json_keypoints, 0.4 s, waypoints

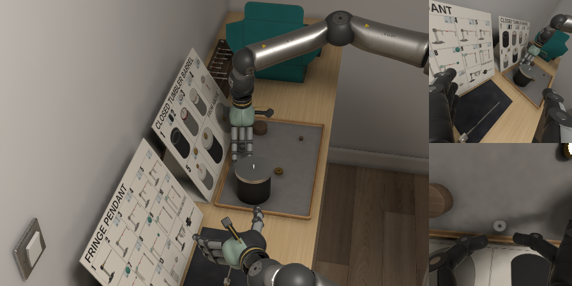R 667 -181 42, -1 1 -100, -26 97 1, 33, tips 0 -26 129, 23 101 131, 0 25 131, -23 102 130. L 546 360 243, 55 -76 -36, -70 -65 30, 126, tips 0 76 145, 23 -74 147, 0 -74 147, -23 -74 147. Base. Camera 273 1233 1249, 25 -73 -64, -95 -30 -3
{"right": {"points": [668.4, -181.6, 162.2, 674.2, -206.5, 42.0, 660.5, -155.0, 42.5], "thumb": [0.0, -26.4, 128.7], "index": [23.0, 100.9, 130.8], "middle": [0.0, 24.5, 130.7], "ring": [-23.0, 101.9, 129.9]}, "left": {"points": [481.0, 450.5, 286.1, 495.6, 312.4, 264.7, 597.4, 407.4, 220.3], "thumb": [0.0, 75.7, 144.9], "index": [23.0, -74.1, 146.5], "middle": [0.0, -74.1, 146.5], "ring": [-23.0, -74.1, 146.5]}, "base": [0.0, 0.0, 0.000]}

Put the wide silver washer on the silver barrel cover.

{"right": {"points": [668.7, -180.7, 124.3, 674.6, -205.9, 4.1, 660.7, -153.8, 4.6], "thumb": [0.0, -26.7, 129.4], "index": [23.0, 103.1, 128.6], "middle": [0.0, 24.8, 130.8], "ring": [-23.0, 103.5, 129.1]}, "left": {"points": [480.9, 450.6, 286.1, 495.6, 312.6, 264.6, 597.4, 407.6, 220.4]}, "base": [-0.2, 0.0, 0.000]}
